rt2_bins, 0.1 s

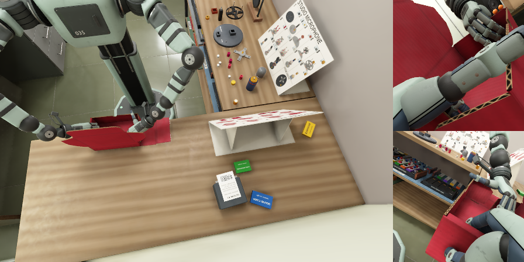R 360 -148 836, -39 15 -91, 10 99 12, 4, tips 14 37 101, 17 53 104, 4 53 105, -10 83 103. L 431 38 813, -2 -40 -92, -52 79 -34, 42, tips 101 3 35, 18 -52 105, 3 -50 104, -15 -55 101. Base. Camera 830 279 1754, -36 8 -93, 19 98 2

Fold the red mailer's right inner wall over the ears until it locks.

0 128 128 126 126 128 128 255 128 128 128 128 128 128 128 128 128 128 128 128 128 128 128 128 128 128 117 128 128 128 128 128 128 128 128 128 128 128 128 128 128 128
